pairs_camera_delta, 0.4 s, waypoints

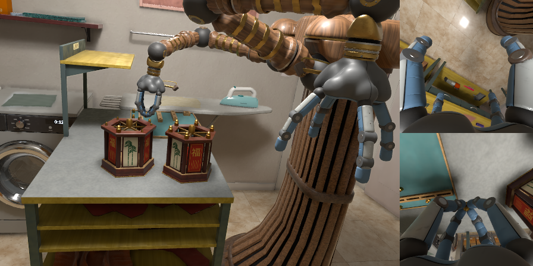R -247 -94 1396, -22 92 32, -66 10 -74, 11, tips 0 -15 177, 15 0 177, 0 15 176, -15 0 177. L 273 32 615, -11 94 33, -2 -33 94, 195, tips 0 110 179, 110 0 179, 0 -110 179, -110 0 179. Base. Camera 544, 10 -94 -33

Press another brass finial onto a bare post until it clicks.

R: position x=+4 y=-5 z=-100 rotation rx=-0.7 ry=+4.7 rz=+1.3 grip=-11 thumb thumb_x=+0 thumb_y=+6 thumb_z=-4 index index_x=-12 index_y=+0 index_z=-7 middle middle_x=+0 middle_y=-9 middle_z=-6 ring ring_x=+12 ring_y=+1 ring_z=-6 | L: position x=+0 y=+0 z=+0 rotation rx=+0.1 ry=+0.0 rz=+0.0 | base forward=+0 left=+0 turn_left=+0.0
